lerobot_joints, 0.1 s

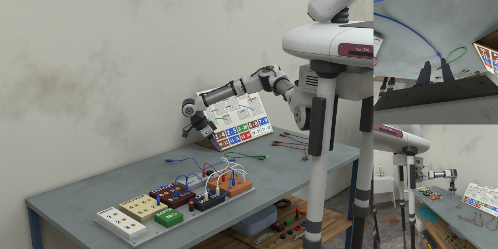R joints 35 100 -114 84 96 -100 -14, 750 -78 78, -30 -47 -83, 85 -52 -1, 26. Torso joints 665. Base. Camera -550 1295 772, 70 -64 -30, -68 -73 -2
{"j1.pos": 35.4, "j2.pos": 100.3, "j3.pos": -114.5, "j4.pos": 84.1, "j5.pos": 96.0, "j6.pos": -99.9, "j7.pos": -14.0, "grip.pos": 23, "t1.pos": 665.5, "forward.pos": 0.0, "left.pos": 0.0, "turn_left.pos": 0.0}

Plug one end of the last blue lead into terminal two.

{"j1.pos": 35.3, "j2.pos": 101.0, "j3.pos": -117.1, "j4.pos": 87.7, "j5.pos": 92.1, "j6.pos": -101.0, "j7.pos": -17.4, "grip.pos": 23, "t1.pos": 665.5, "forward.pos": 0.0, "left.pos": 0.0, "turn_left.pos": 0.0}
